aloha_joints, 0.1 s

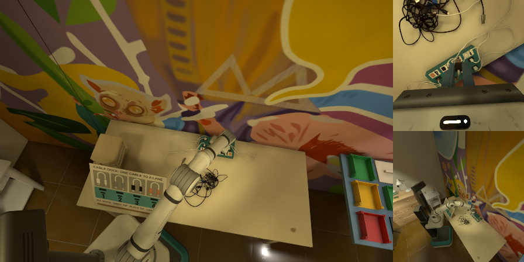R joints 0 51 69 15 61 -13, 735 53 937, 0 22 -97, -11 97 22, 14. Torso joints 511. Base. Camera 173 -166 2194, 41 26 -87, 62 -78 6
[-0.004, 0.889, 1.196, 0.257, 1.071, -0.233, 0.13, 0.511, 0.000, 0.000, 0.000]

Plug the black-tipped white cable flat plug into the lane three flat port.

[0.008, 0.977, 1.076, 0.244, 0.991, -0.365, 0.00, 0.511, 0.000, 0.000, 0.000]
